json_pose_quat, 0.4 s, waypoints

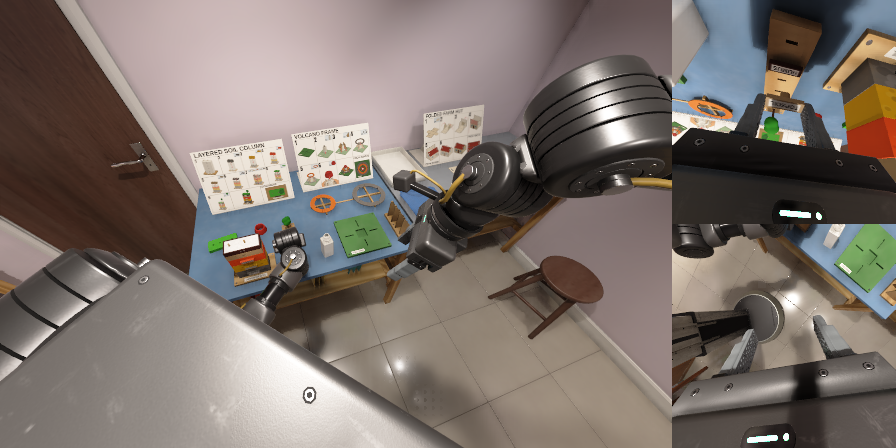R 372 34 482, -3 33 -94, 100 8 0, 74. L 486 436 99, 37 38 -85, -71 70 0, 48. Base. Head 28 50. Camera 118 36 840, 57 30 -76, 47 -88 0
{"right": {"position": [0.372, 0.034, 0.482], "rotation": [0.124, -0.668, -0.725, -0.113], "gripper": 0.074}, "left": {"position": [0.486, 0.436, 0.099], "rotation": [0.254, -0.372, 0.886, 0.107], "gripper": 0.048}, "base": [0.000, 0.000, 0.000], "head": [0.487, 0.871]}

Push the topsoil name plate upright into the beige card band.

{"right": {"position": [0.373, 0.035, 0.482]}, "left": {"position": [0.423, 0.410, 0.122], "rotation": [0.443, -0.339, 0.810, 0.183], "gripper": 0.047}}
